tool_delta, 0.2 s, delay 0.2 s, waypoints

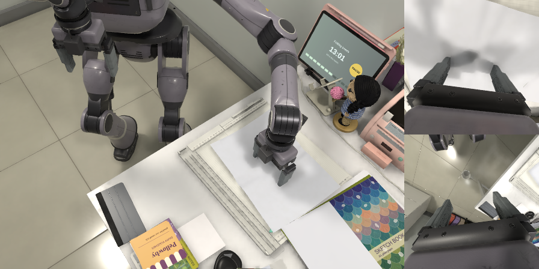R -257 590 591, 0 100 0, 99 0 -14, 94. L 183 829 459, 0 100 0, 55 0 -84, 94. Camera 1601, 0 83 56, 100 0 0

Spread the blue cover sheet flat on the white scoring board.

R500501500500500500500 L500496485500500500500
